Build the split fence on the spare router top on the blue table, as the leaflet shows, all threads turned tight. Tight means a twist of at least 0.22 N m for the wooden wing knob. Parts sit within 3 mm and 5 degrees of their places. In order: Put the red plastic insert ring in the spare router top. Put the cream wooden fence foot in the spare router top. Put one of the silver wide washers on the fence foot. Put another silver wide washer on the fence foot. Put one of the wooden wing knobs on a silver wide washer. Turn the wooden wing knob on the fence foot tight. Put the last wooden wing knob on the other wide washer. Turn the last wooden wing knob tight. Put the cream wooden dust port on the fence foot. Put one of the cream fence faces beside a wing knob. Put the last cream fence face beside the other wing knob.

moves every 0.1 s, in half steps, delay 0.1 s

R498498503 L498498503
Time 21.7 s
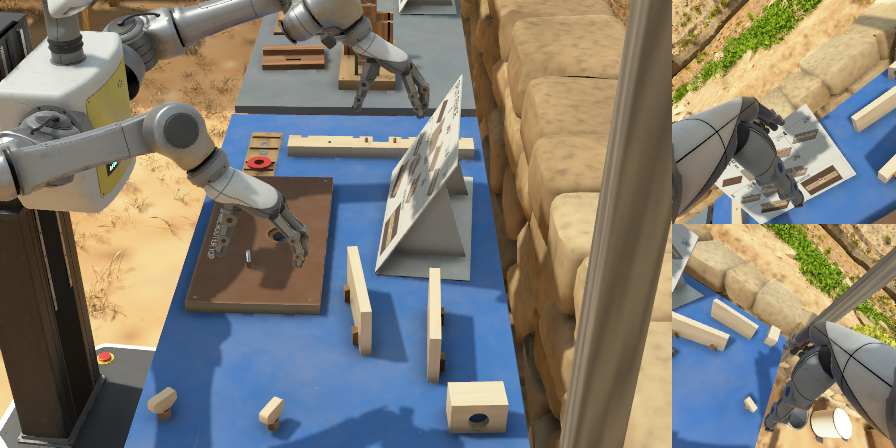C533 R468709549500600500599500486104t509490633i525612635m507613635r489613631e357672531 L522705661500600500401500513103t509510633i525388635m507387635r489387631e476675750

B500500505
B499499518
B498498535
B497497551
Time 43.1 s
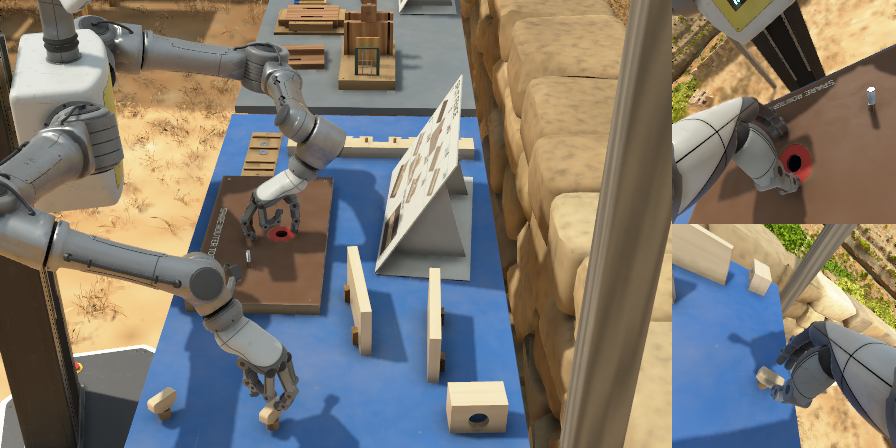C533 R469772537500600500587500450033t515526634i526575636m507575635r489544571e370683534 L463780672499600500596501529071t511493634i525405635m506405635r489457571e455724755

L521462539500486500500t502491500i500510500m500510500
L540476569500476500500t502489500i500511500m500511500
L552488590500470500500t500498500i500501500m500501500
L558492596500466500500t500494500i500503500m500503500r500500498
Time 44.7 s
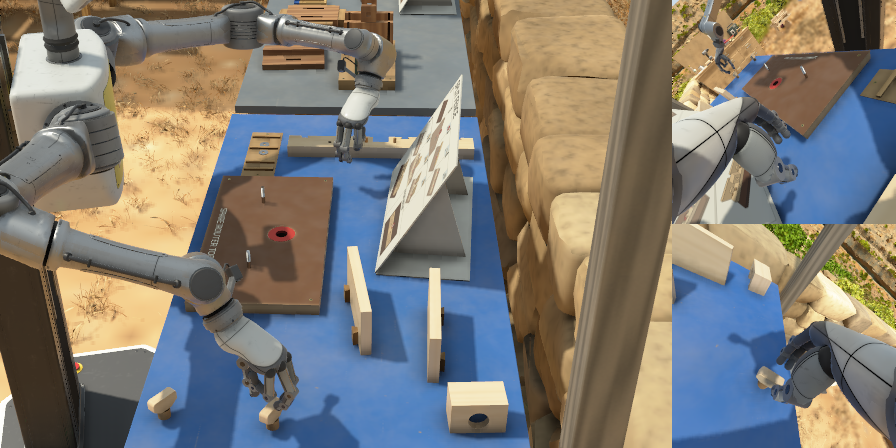C533 R469772537500600500587500450033t515526634i526575636m507575635r489544571e370683534 L506770743500600499539501592043t514479634i525419636m506420636r489457571e440715797

L556494595501466498500e508486496
L556494595501466498500
L553500588501468498500
L545510575501472498500
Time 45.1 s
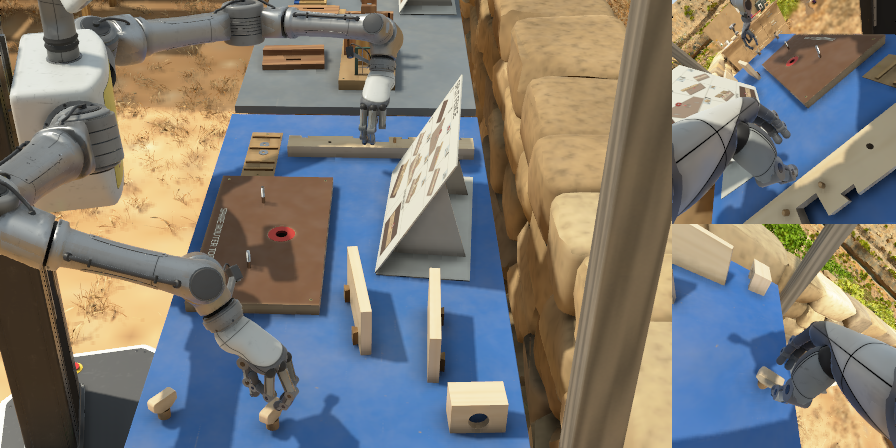C533 R469772537500600500587500450033t515526634i526575636m507575635r489544571e370683534 L518770763499600499515501599043t514479634i525419636m506420636r489457571e440713797

L529522547503484499500
L509530518
L500522500
L497508501502500497500
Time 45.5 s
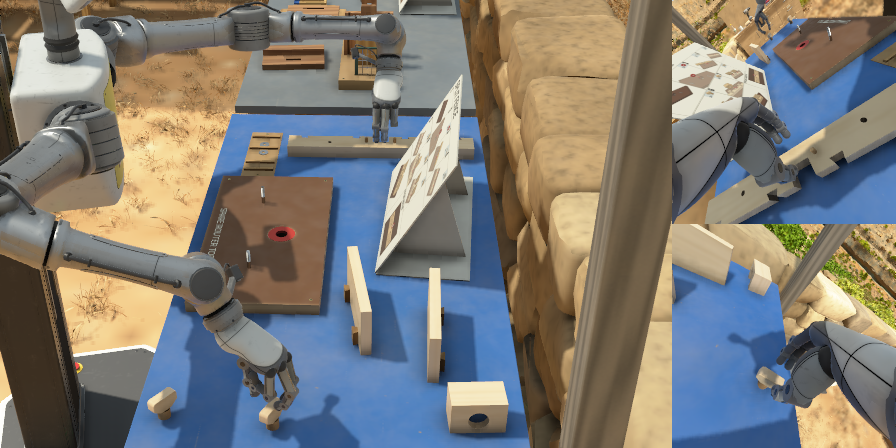C533 R469772537500600500587500450033t515526634i526575636m507575635r489544571e370683534 L523775771499600499505501600043t514479634i525419636m506420636r489457571e443714792

hold
hold
hold
hold
L496498499
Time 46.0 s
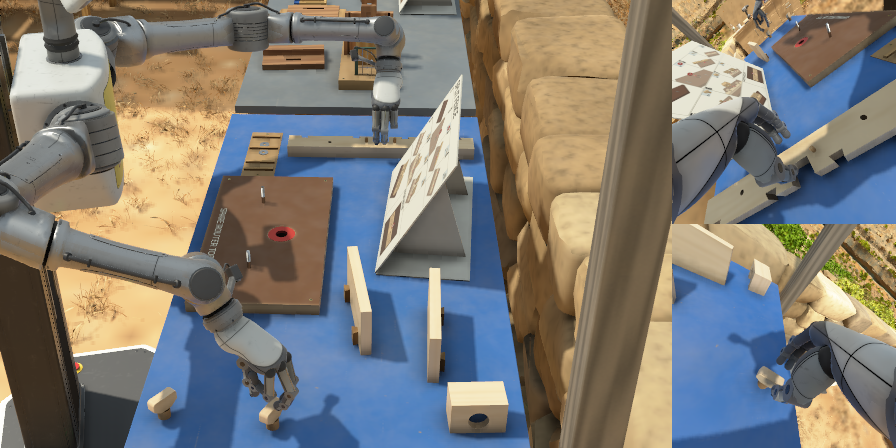C533 R469772537500600500587500450033t515526634i526575636m507575635r489544571e370683534 L523775771500600500505500600043t514479634i525419636m506420636r489457571e443715792

hold
hold
hold
L498510499
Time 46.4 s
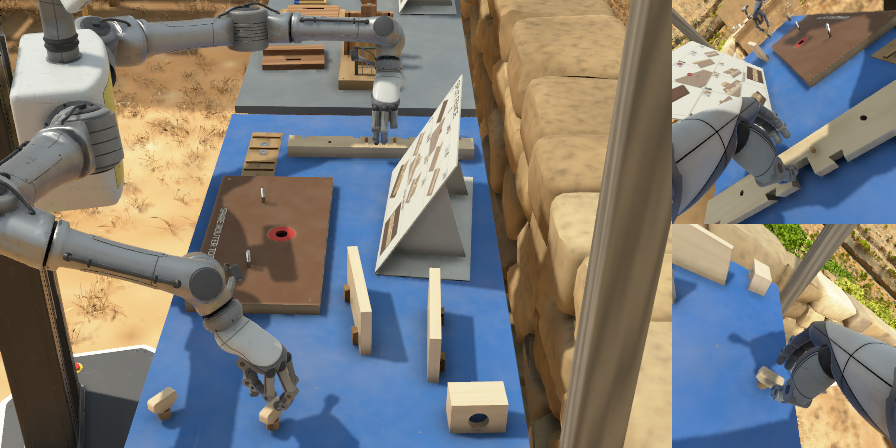C533 R469772537500600500587500450033t515526634i526575636m507575635r489544571e370683534 L523775771500600500505500600043t514479634i525419636m506420636r489457571e442715793

L497524498
L496532499
L497532501
L498528499
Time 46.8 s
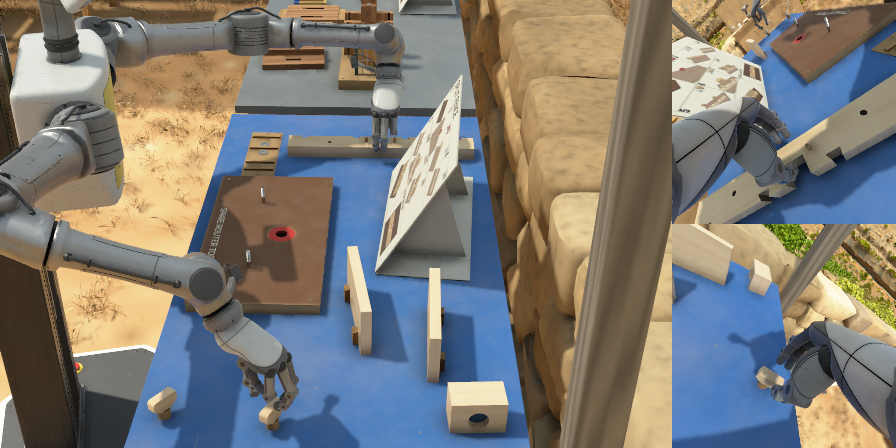C533 R469772537500600500587500450033t515526634i526575636m507575635r489544571e370683534 L523780771500600500505500600043t514479634i525419636m506420636r489457571e443717792

L498524499
L497514501
hold
hold
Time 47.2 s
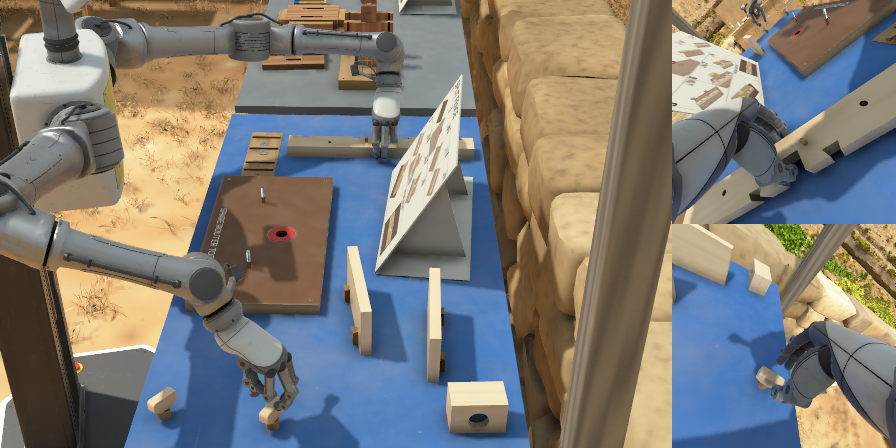C533 R469772537500600500587500450033t515526634i526575636m507575635r489544571e370683534 L523785771500600500505500600043t514479634i525419636m506420636r489457571e443720790

hold
Lt501497500i500505500m500504500
Lt501495501i500506500m500505500
Li500506500m500505500
Lt501496500i500507500m500505500
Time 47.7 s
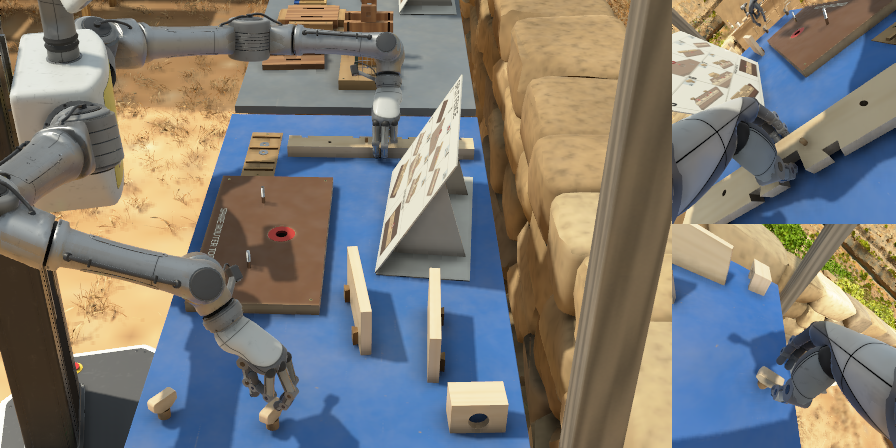C533 R469772537500600500587500450033t515526634i526575636m507575635r489544571e370683534 L523785771500600500505500600036t514476634i525424636m506424636r489457571e443720790

Lt501494500i500506500m500505500
Lt501494500i500507500m500505500
Lt501495500i500501499m500506500
L496498502t500495498i500505498m500503498
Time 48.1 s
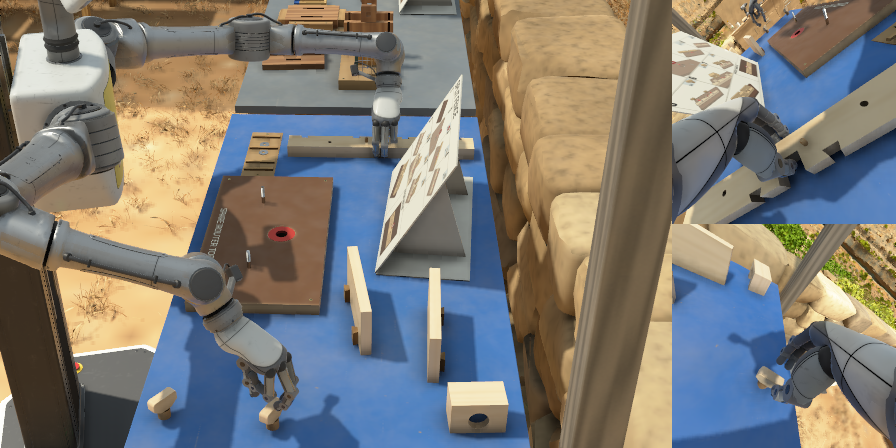C533 R469772537500600500587500450033t515526634i526575636m507575635r489544571e370683534 L523785770500600500505500600027t515472635i526429636m506429636r489457571e443720790

Lt501485496i499510497m500507497r500499498
Lt502476492i498515496m500511495r500500497
Lt502474491i498515496m500512495r500500497
Lt502474491i498515495m500512495r500500497
Lt502474491r500500497
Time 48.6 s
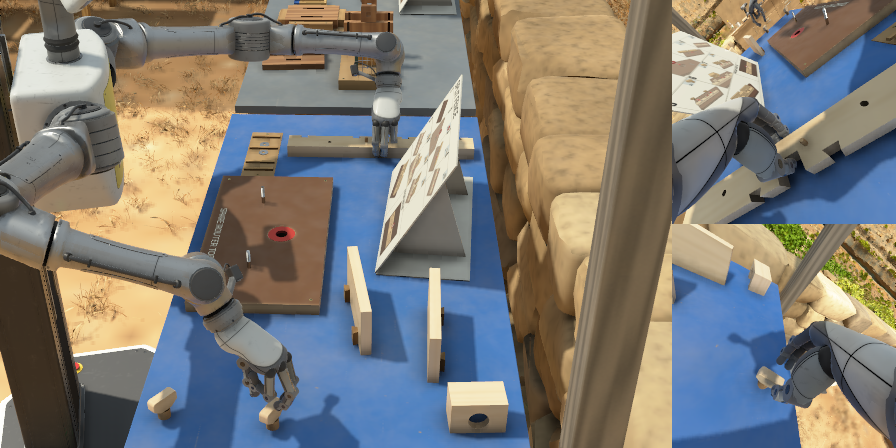C533 R469772537500600500587500450033t515526634i526575636m507575635r489544571e370683534 L523785771500600500505500600024t515470634i526430636m507429635r489457568e443720790

Lt502475491m499512495r500500497
Lt502475491r500499497
Lt502475491r500499497
Lt502475492r500499497
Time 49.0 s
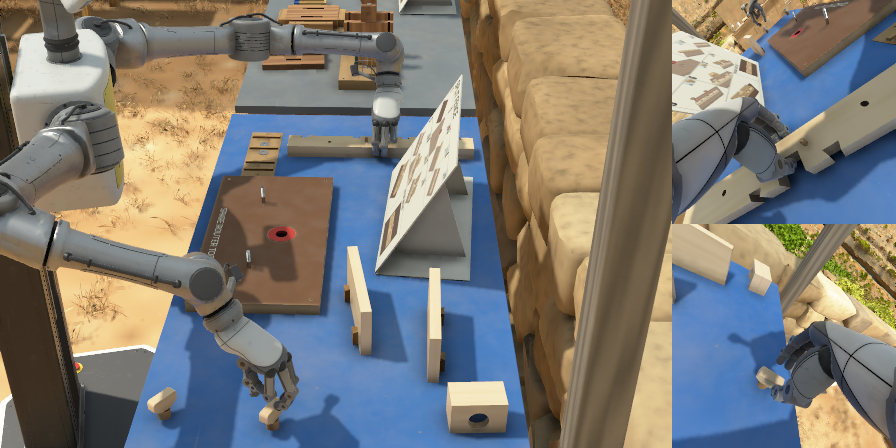C533 R469772537500600500587500450033t515526634i526575636m507575635r489544571e370683534 L523785771500600500505500600024t515470634i526430636m507430635r489456564e443720790

L496496502t502474492r500499497
Lt502474492
Lt503474492r500499499
Lt503474492r500498499
Lt503474492
L494492501t503474491
